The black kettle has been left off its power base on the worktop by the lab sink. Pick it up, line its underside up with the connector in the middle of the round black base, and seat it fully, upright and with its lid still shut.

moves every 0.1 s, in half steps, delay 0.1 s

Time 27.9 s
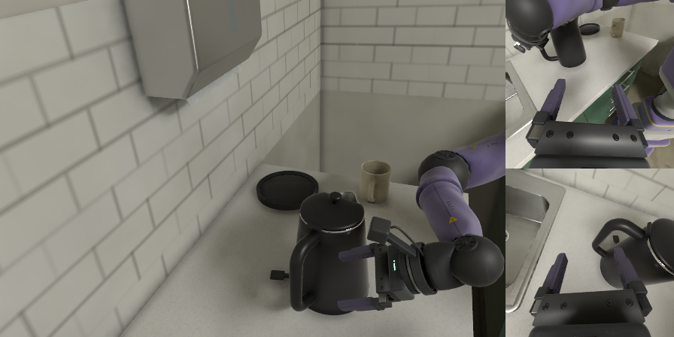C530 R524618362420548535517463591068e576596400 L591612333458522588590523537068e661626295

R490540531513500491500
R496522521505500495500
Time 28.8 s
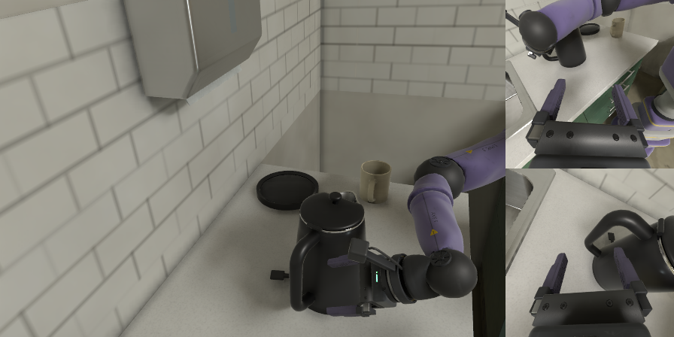C530 R521626367423550539515454588068e576600403 L591612333458522588590523537068e661626295

hold
hold
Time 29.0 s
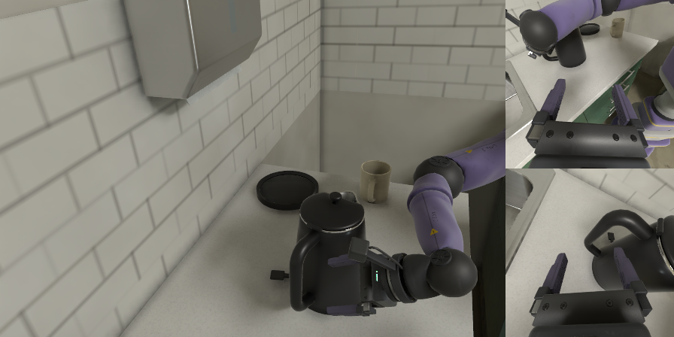C530 R522626367423550539515454588068e576600403 L591612333458522588590523537068e661626295

R493506516
R483514526
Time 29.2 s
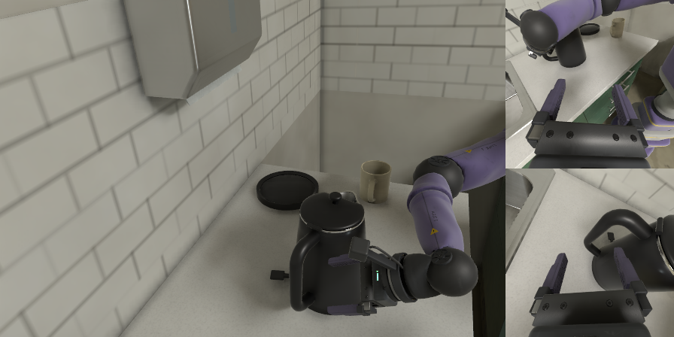C530 R521626368423550539515454588068e575600404 L591612333458522588590523537068e661626295

R468524535
R459530539
